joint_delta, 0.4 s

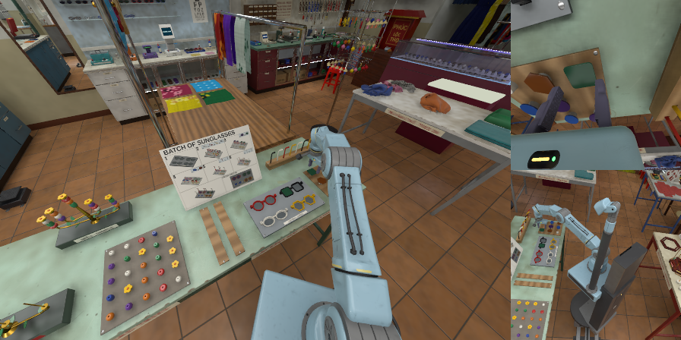R joints -8 68 -4 49 -17 75 29, 754 80 51, 0 0 -100, 72 70 1, 51. Torso joints 550. Base. Head 15 46. Camera 18 205 713, 67 18 -72, 26 -97 0

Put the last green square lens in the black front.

R500519502499507478508500 B500500500 E499500
